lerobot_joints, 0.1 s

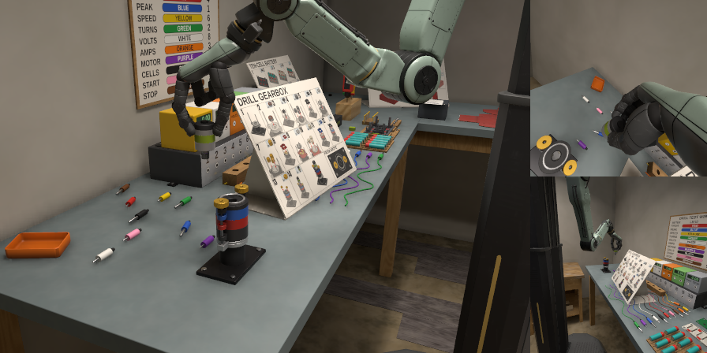R joints -71 11 111 -22 -91 31, 316 484 243, 0 0 -100, 84 54 0, 28, tips 20 32 148, 32 79 149, 9 80 150, -13 52 68. Torso joints 819. Base. Camera -361 983 443, 68 -66 -34, -69 -72 1
{"j1.pos": -70.5, "j2.pos": 11.4, "j3.pos": 110.9, "j4.pos": -21.9, "j5.pos": -91.5, "j6.pos": 31.2, "grip.pos": 25, "thumb_x.pos": 20.0, "thumb_y.pos": 32.1, "thumb_z.pos": 148.3, "index_x.pos": 31.9, "index_y.pos": 79.3, "index_z.pos": 149.3, "middle_x.pos": 9.0, "middle_y.pos": 79.8, "middle_z.pos": 149.8, "ring_x.pos": -13.3, "ring_y.pos": 51.6, "ring_z.pos": 67.7, "t1.pos": 818.8, "forward.pos": 0.0, "left.pos": 0.0, "turn_left.pos": 0.0}

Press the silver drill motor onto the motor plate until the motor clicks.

{"j1.pos": -78.4, "j2.pos": 10.9, "j3.pos": 109.2, "j4.pos": -28.1, "j5.pos": -94.1, "j6.pos": 42.1, "grip.pos": 12, "thumb_x.pos": 23.8, "thumb_y.pos": 69.8, "thumb_z.pos": 133.5, "index_x.pos": 28.7, "index_y.pos": 61.3, "index_z.pos": 143.4, "middle_x.pos": 7.5, "middle_y.pos": 58.9, "middle_z.pos": 140.8, "ring_x.pos": -13.3, "ring_y.pos": 51.7, "ring_z.pos": 67.7, "t1.pos": 818.9, "forward.pos": 0.2, "left.pos": 0.0, "turn_left.pos": 0.0}
